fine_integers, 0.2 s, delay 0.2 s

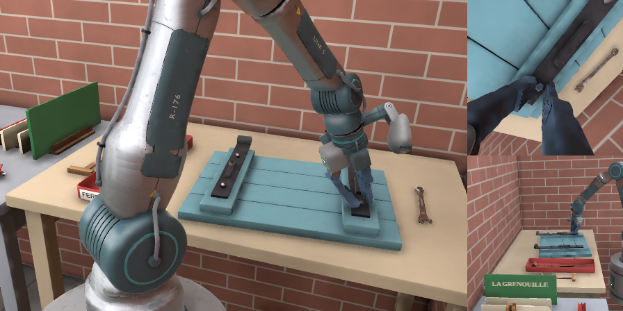R 412 -339 66, 19 -34 -92, 44 -81 39, 16. Base. Camera -460 -280 518, 88 23 -41, 27 -96 4
41239,-33884,6570,26620,6804,1384,1649,0,0,0

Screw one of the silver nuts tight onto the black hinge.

41555,-33589,7122,24496,13996,-648,1649,-2,-10,-1
